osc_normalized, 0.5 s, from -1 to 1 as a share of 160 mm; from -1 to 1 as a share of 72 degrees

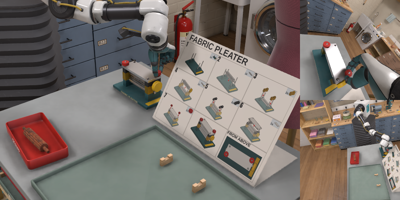R 534 -417 111, 0 0 -100, 29 96 0, 18, tips 15 31 123, 23 64 124, 6 65 124, -10 40 64, -21 39 58. Base. Camera 434 -1702 786, 5 85 -52, 100 -6 0

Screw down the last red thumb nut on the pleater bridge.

[-0.004, -0.004, 0.000, 0.001, 0.001, -0.142, 0.95, -0.002, 0.019, -0.006, 0.000, -0.007, -0.002, 0.001, -0.012, -0.004, 0.001, 0.002, -0.034, 0.003, 0.004, -0.027, 0.000, 0.000, 0.000]
